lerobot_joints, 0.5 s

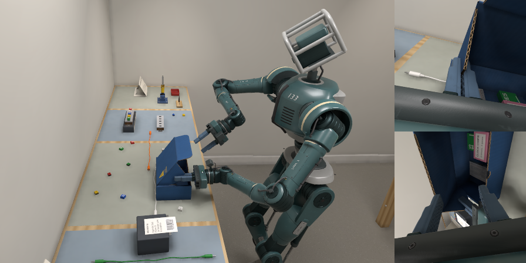R joints 74 33 -98 127 14 -82 0, 462 -45 190, 80 17 -58, -56 -13 -82, 56. L joints 40 25 -82 89 -50 -66 -75, 574 85 111, 100 -1 -3, -1 -100 1, 2. Torso joints 447. Base. Camera 676 1174 906, -14 -88 -46, -99 13 6
{"right_j1.pos": 73.9, "right_j2.pos": 32.7, "right_j3.pos": -98.2, "right_j4.pos": 127.0, "right_j5.pos": 14.0, "right_j6.pos": -82.2, "right_j7.pos": 0.4, "right_grip.pos": 51, "left_j1.pos": 40.1, "left_j2.pos": 25.4, "left_j3.pos": -81.9, "left_j4.pos": 89.3, "left_j5.pos": -49.8, "left_j6.pos": -66.3, "left_j7.pos": -74.8, "left_grip.pos": 2, "t1.pos": 447.0, "forward.pos": 0.0, "left.pos": 0.0, "turn_left.pos": 0.0}

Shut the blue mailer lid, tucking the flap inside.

{"right_j1.pos": 83.5, "right_j2.pos": 24.6, "right_j3.pos": -84.5, "right_j4.pos": 114.7, "right_j5.pos": 50.5, "right_j6.pos": -90.9, "right_j7.pos": -7.2, "right_grip.pos": 51, "left_j1.pos": 40.1, "left_j2.pos": 25.5, "left_j3.pos": -81.8, "left_j4.pos": 89.5, "left_j5.pos": -49.7, "left_j6.pos": -66.3, "left_j7.pos": -74.8, "left_grip.pos": 0, "t1.pos": 446.0, "forward.pos": -0.1, "left.pos": 0.0, "turn_left.pos": 0.0}
